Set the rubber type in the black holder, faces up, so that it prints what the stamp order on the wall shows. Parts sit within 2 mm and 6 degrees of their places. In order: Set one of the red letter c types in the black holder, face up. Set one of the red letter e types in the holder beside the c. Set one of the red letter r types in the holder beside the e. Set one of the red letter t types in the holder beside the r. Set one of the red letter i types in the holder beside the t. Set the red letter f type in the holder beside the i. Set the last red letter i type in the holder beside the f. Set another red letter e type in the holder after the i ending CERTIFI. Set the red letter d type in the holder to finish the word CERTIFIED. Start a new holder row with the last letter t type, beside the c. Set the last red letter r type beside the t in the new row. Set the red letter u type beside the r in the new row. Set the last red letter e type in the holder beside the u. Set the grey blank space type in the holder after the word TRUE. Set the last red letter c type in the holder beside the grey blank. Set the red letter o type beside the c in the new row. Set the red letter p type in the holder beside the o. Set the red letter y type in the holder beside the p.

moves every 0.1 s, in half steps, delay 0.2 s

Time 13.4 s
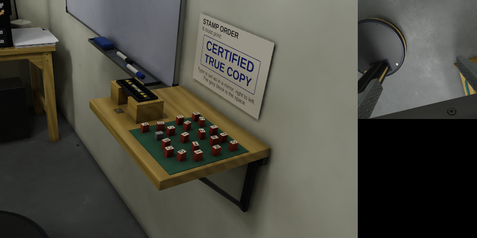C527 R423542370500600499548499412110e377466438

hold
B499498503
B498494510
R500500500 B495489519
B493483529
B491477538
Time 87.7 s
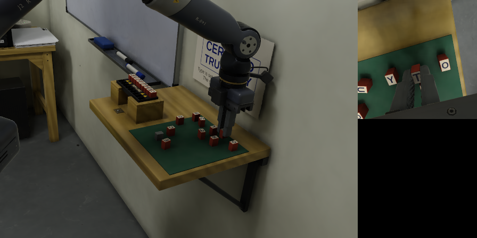C527 R536605449500600499553499415012e469504426

R424444532
R410462538
R405480540
R400490541
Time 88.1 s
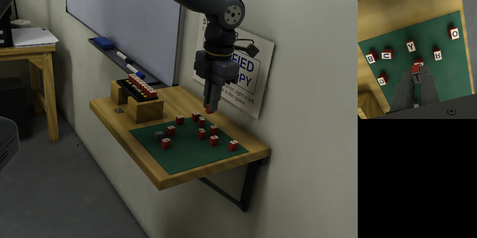C527 R524592454501600499553499415012e459491427

R400496541
R400500542
R405500540
R416500535
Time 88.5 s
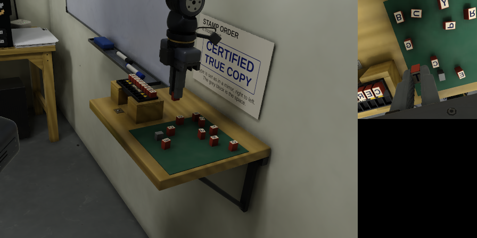C527 R503590463501600499553499415012e446481430

R435500528
R455500517
R472500509
R489500506
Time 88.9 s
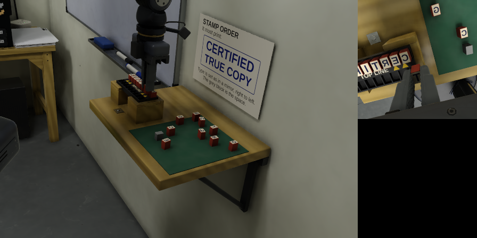C527 R486591471500600499553499415012e436476433

R497500503500502500500
hold
hold
hold
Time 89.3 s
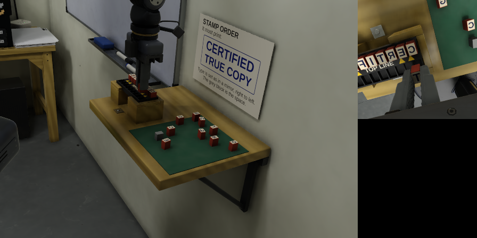C527 R484591472500600499552499415012e435476433

hold
hold
R501500498
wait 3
R497512497
R495524496500498500500
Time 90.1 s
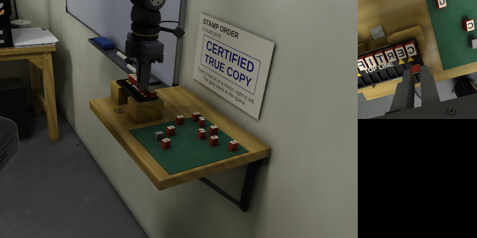C527 R484591472500600499552499415012e435476433

R497524497
R498518499
R498512499
R498510499
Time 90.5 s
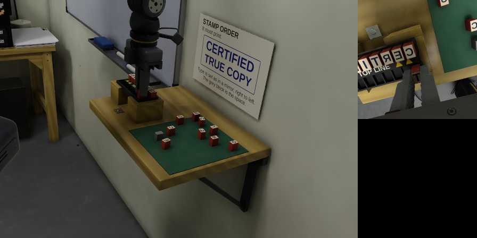C527 R484595471500600499553499415012e436477435

hold
hold
hold
R500500500500500500510
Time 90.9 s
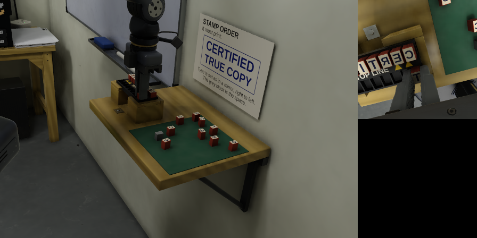C527 R483597471500600499553499415012e437478435

R500500500500500500506
hold
hold
R499490497
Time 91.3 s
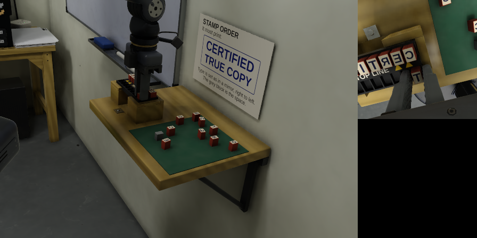C527 R484597471500600499553499415018e438478436

R499476497
R510464492500490500505
R531456481500470500500
R553464469502454501500
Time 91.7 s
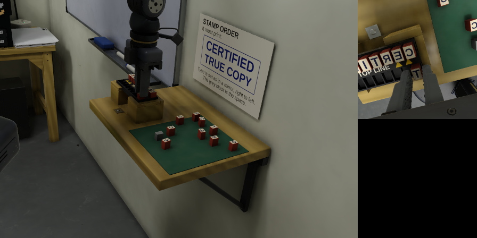C527 R484594471500600499554499416018e436477435

R569490459502444501500
R578514454500438500500
R577524456500436500500
R574528457500436500500
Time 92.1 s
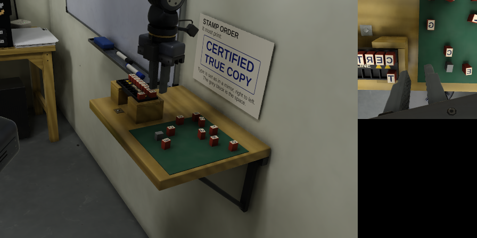C527 R496589463500600500580500441023e439477430

R576532453501436498500
R575532455501436498500
R575532455501436498500
R569528459501436498500
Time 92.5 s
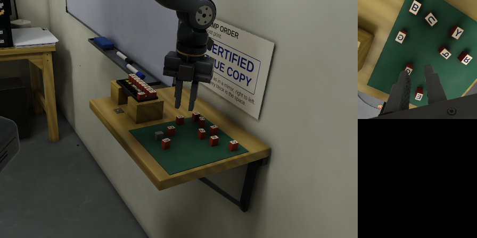C527 R513596454500600500599500485023e451484428

R563524463499436497500
R545518472499444497500
R528512482500456500500
R515506491500472500500
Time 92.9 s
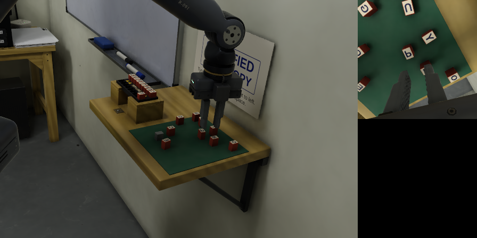C527 R528602445500600500595500532023e462494424

R506500496
hold
hold
hold
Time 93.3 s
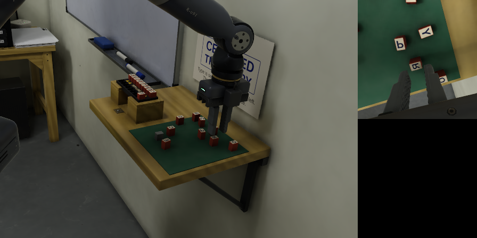C527 R531603443500600500588500548023e465497423

hold
hold
R496498500
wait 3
R499516502
R497530501
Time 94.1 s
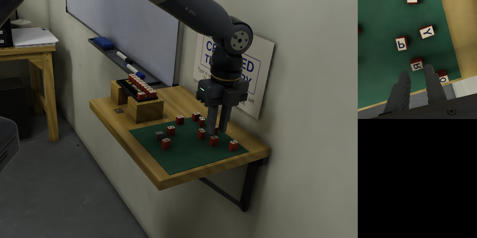C527 R531603443500600500588500547023e464497423

R497530501
R498522499
R498514499
R498506499500500500477
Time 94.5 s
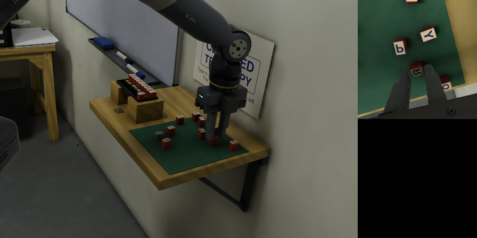C527 R531608443500600500588500547023e466499424

hold
hold
hold
R498496499
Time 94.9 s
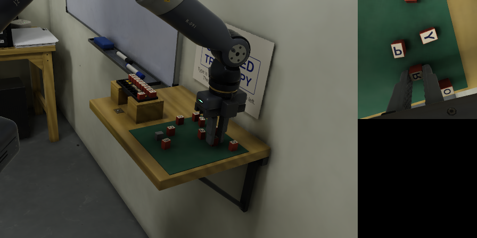C527 R531610443500600500588500547018e467500424

R498484499
R497470501501502498500
R491454505500518500500
R485444509500540500500
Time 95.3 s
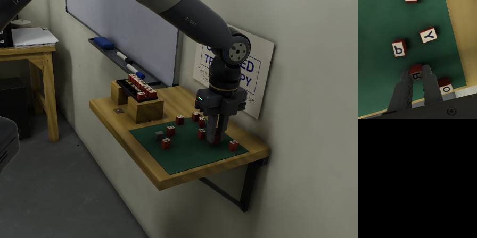C527 R531609443500600500588500547016e466500424

R473446516500566500500
R461454524500584500500
R454462530499592502500
R449472530499592502500
